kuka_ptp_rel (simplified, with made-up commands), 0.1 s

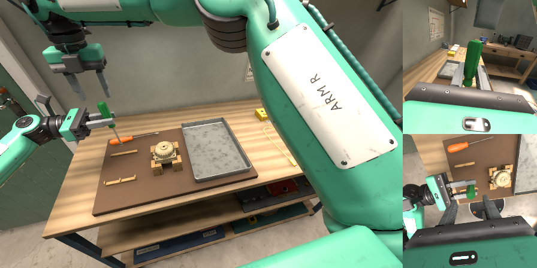R joints 126 -14 -118 52 -41 87 55, 615 161 349, 1 0 -100, 0 -100 0, 55. L joints 52 48 -47 93 148 -58 104, 618 152 259, 0 -100 2, -100 0 0, 24. Torso joints 586. Base. Camera 136 -19 582, 71 -19 -68, -26 -97 0

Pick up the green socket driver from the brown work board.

R: PTP_REL {A1 -0.58, A2 0.34, A3 -0.30, A4 0.96, A5 -0.45, A6 -1.05, A7 0.23}
L: GRIP(0.0)
